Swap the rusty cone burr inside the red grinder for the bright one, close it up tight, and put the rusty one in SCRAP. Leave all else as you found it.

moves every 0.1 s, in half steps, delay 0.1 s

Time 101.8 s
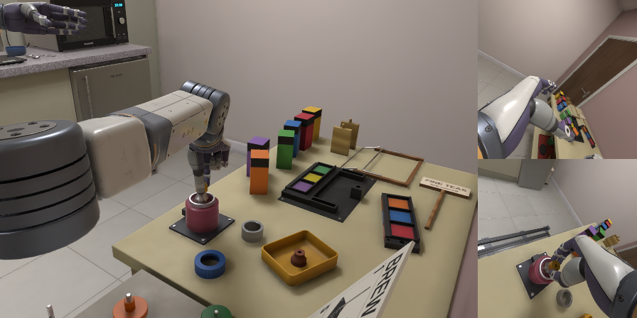C525 R482595419499600500509500600016t515530624i524561625m507561626r490541557l478542552e456541318 L396523492593517469467506406096t515512623i521394624m504394625r487393622l472396602e307593483

R500500498498594498500e504520504
R500500500498598498500m499489495r500502499l500500499
R500500500498606498500e515500544
R500500500498614498500
R500500500498620498500
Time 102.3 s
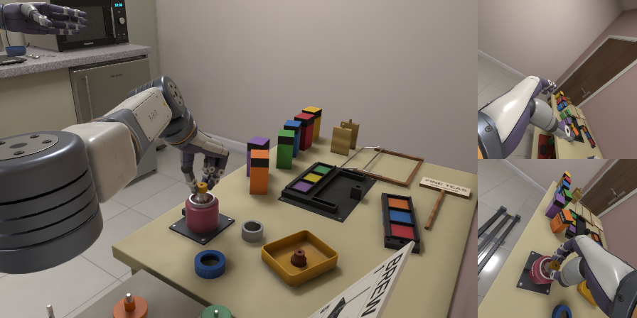C525 R482595419499600501582500557016t515531624i524562625m506561626r490543556l478542551e458543322 L396524492593517469467506406096t515512623i521394624m504394625r487393622l472396602e308593483

R500500500496624498500
R500500500496626498500e512464620
R500500500496626498500
R500500500496626498500e498476618
R500500500496628500500e490474612
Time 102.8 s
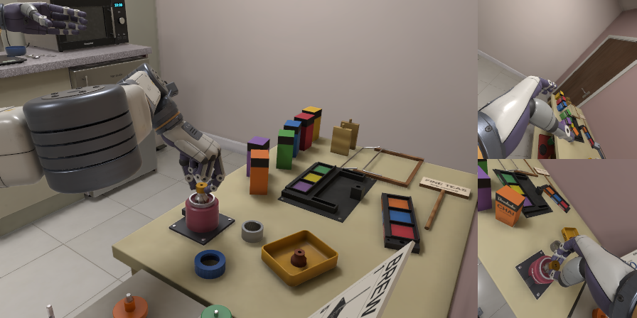C525 R482595419500600501593501462016t516530624i523561625m506561625r490543556l478542551e461537348 L395523492593517469467506406096t515512623i521394624m504394625r487393622l472396602e308593483

R500500500496626500500e482466604
R500500500498618500500e478464592
R500500500498606498500
R500500500498584498500t501509497i499495498m500495498e487496552
R500500500498564500500t499500500i500499500m500499500e489496536
